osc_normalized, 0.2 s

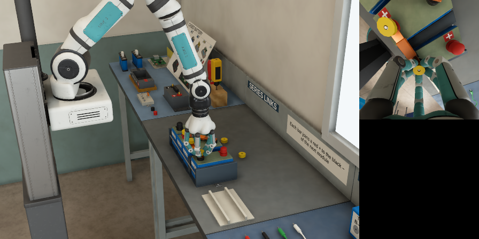R 468 -103 969, 0 0 -100, 7 -100 0, 21, tips 0 -18 146, 18 -6 146, 11 15 146, -12 15 145, -18 -7 146. Base. Camera -43 -1555 1858, 26 86 -44, 95 -30 -3

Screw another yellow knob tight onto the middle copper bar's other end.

[0.000, 0.000, 0.000, 0.000, -0.003, -0.625, 0.92, 0.000, 0.006, 0.000, 0.000, 0.000, 0.000, 0.000, 0.000, 0.000, 0.000, 0.000, 0.000, 0.000, 0.000, 0.000, 0.000, 0.000, 0.000]
